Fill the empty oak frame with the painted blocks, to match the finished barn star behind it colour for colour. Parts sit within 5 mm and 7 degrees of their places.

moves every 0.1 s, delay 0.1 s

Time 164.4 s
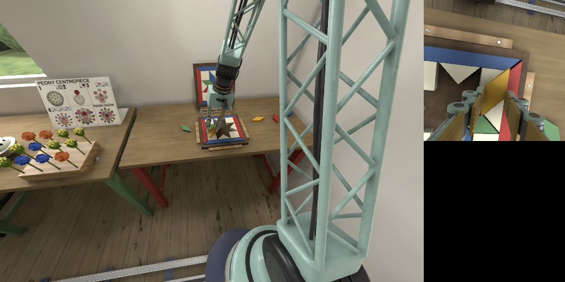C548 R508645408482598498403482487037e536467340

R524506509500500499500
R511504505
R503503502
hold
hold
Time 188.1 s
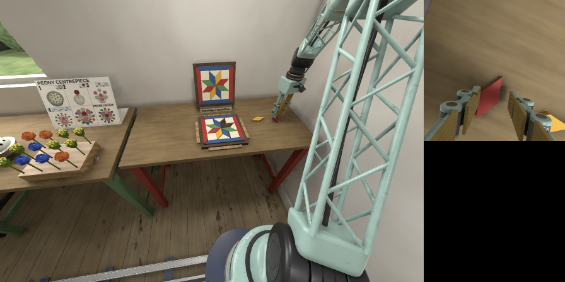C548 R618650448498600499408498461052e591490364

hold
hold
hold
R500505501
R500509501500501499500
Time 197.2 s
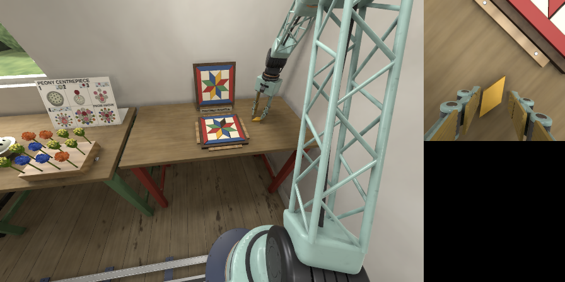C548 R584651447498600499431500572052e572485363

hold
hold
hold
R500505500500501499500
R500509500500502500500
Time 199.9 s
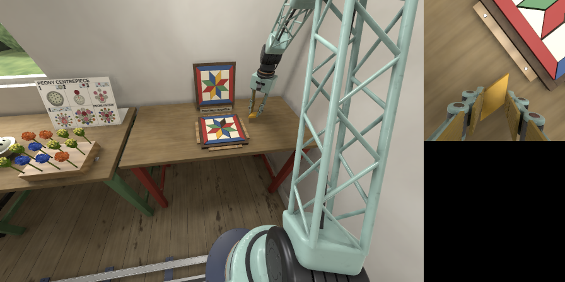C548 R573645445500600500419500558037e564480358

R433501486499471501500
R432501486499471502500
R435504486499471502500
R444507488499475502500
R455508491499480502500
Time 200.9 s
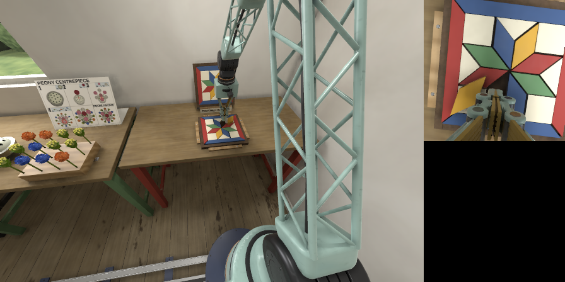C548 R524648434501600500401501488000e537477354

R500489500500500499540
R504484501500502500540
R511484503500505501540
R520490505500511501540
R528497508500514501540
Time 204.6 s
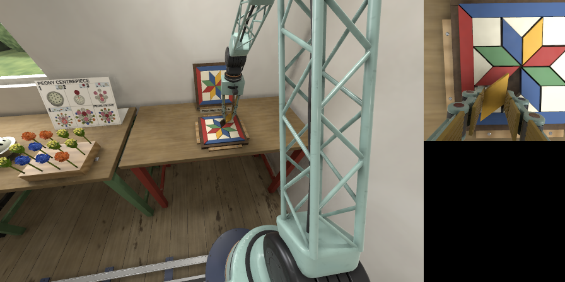C548 R530645436500600500400500498037e542476353

R482512495500491500500
R492508498500496501500
R498503499
hold
R501500500500500501500
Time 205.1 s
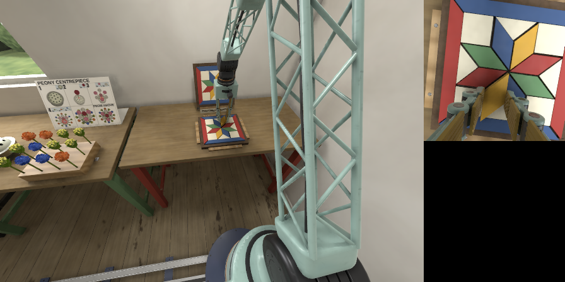C548 R523649434500600500401500487037e537478355

hold
hold
R499502501
R500504501
R500508500
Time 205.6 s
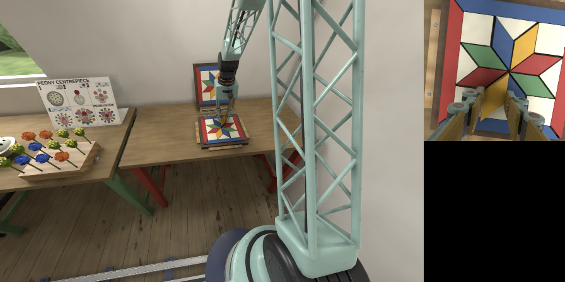C548 R523649434500600500401500487037e537478355

R500509500
R500507500
R500503500
R500502500
R500502500
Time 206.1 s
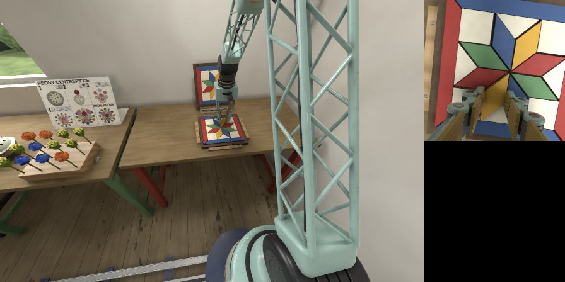C548 R523652434500600500401500487037e537479357

R500502500
hold
R500500500
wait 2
R500500500500500500510
R500500500500500500506
hold
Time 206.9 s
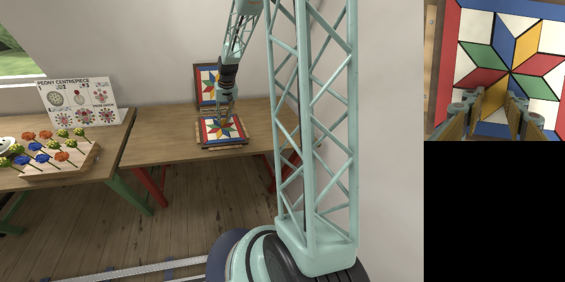C548 R523653434500600500401500487038e537480357

hold
hold
hold
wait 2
R500495500
R500489500500500500540
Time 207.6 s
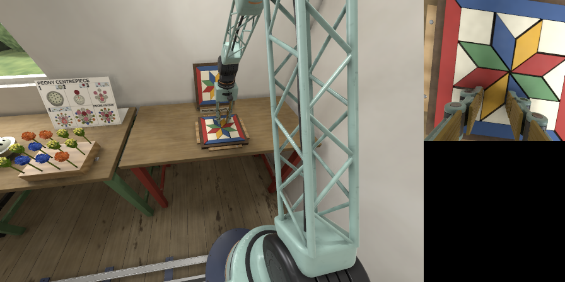C548 R523653434500600500401500487044e537480357

R500480499500500500540
R500473499500500500540
R499465494500500500540
R499461487500500500540
R498457477499500500540
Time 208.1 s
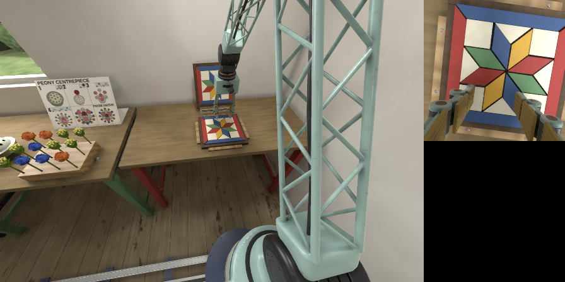C548 R523639432500600501401500487079e538473349

R498456470499500500540
R497457464499500500540
R497459463499500500540
R497463467498500499540
R498469474497500499532
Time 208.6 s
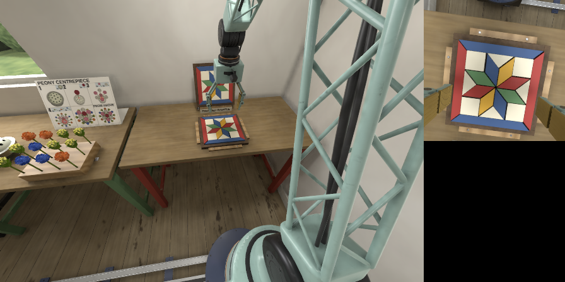C548 R522616415500600503401500487151e540458326

R499478484497500500500
R500487492
R500494497
hold
hold
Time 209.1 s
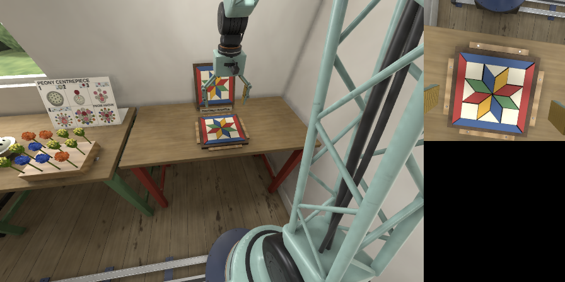C548 R521607408500600501401500487176e542453314

hold
hold
hold
hold
hold
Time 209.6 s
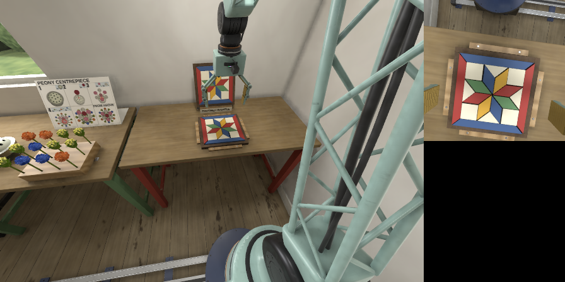C548 R521607409500600500401500487176e542453315

hold
hold
hold
hold
hold
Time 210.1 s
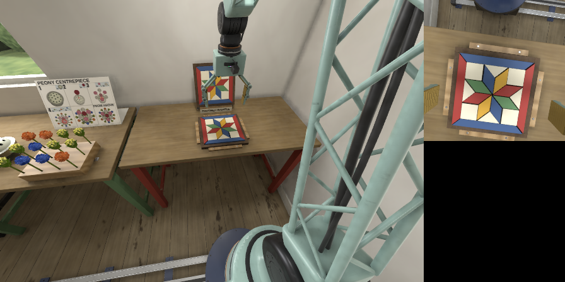C548 R521607409500600500401500487176e542453315

done
